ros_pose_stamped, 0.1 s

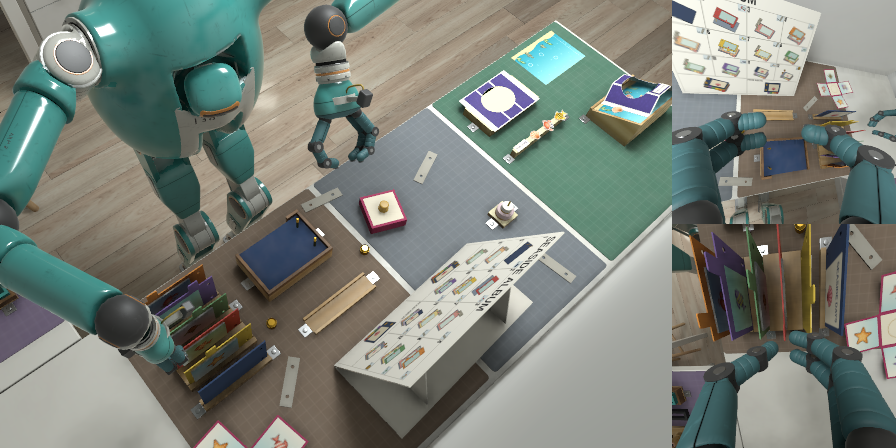R 506 -373 964, -7 16 -98, 100 -1 -8, 11, tips 0 -15 145, 12 14 146, -12 14 146. L 488 42 1135, 64 -29 -72, -11 -95 28, 34, tips 0 26 130, 12 -25 131, -12 -25 131. Base. Camera 916 -420 2016, -34 36 -87, 65 76 6
right_pose: {position: {x: 0.5062, y: -0.3731, z: 0.9639}, orientation: {x: -0.712, y: -0.697, z: -0.030, w: 0.085}}
right_gripper: {position: 0.0115}
right_thumb: {thumb_x: 0.0000, thumb_y: -0.0149, thumb_z: 0.1453}
right_index: {index_x: 0.0115, index_y: 0.0137, index_z: 0.1464}
right_middle: {middle_x: -0.0115, middle_y: 0.0137, middle_z: 0.1464}
left_pose: {position: {x: 0.4884, y: 0.0421, z: 1.1350}, orientation: {x: 0.926, y: -0.003, z: 0.344, w: 0.154}}
left_gripper: {position: 0.0342}
left_thumb: {thumb_x: 0.0000, thumb_y: 0.0263, thumb_z: 0.1297}
left_index: {index_x: 0.0115, index_y: -0.0251, index_z: 0.1306}
left_middle: {middle_x: -0.0115, middle_y: -0.0251, middle_z: 0.1306}
base: {forward: 0.0000, left: 0.0000, turn_left: 0.000}

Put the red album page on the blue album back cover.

right_pose: {position: {x: 0.5053, y: -0.3728, z: 0.9579}, orientation: {x: -0.712, y: -0.697, z: -0.031, w: 0.084}}
right_gripper: {position: 0.0122}
right_thumb: {thumb_x: 0.0000, thumb_y: -0.0151, thumb_z: 0.1452}
right_index: {index_x: 0.0115, index_y: 0.0141, index_z: 0.1463}
right_middle: {middle_x: -0.0115, middle_y: 0.0141, middle_z: 0.1463}
left_pose: {position: {x: 0.4882, y: 0.0424, z: 1.1348}, orientation: {x: 0.926, y: -0.002, z: 0.345, w: 0.154}}
left_gripper: {position: 0.0341}
left_thumb: {thumb_x: 0.0000, thumb_y: 0.0260, thumb_z: 0.1296}
left_index: {index_x: 0.0115, index_y: -0.0249, index_z: 0.1309}
left_middle: {middle_x: -0.0115, middle_y: -0.0249, middle_z: 0.1309}
